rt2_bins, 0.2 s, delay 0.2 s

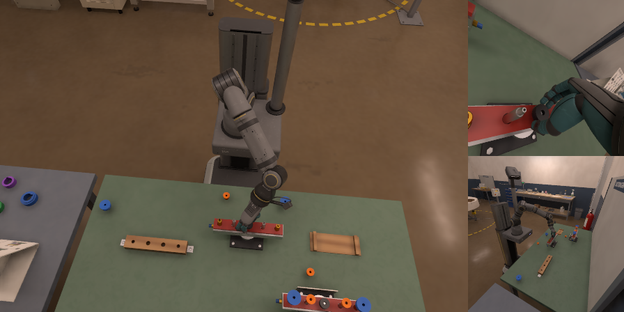R 527 81 117, 0 0 -100, 74 -67 0, 31, tips 10 16 104, 18 59 105, 3 60 105. Base. Camera 900 58 1109, -54 -5 -84, -11 99 1

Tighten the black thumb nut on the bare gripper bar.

0 128 128 128 128 128 151 172 129 131 128 128 127 128 128 128 128 128 128 128
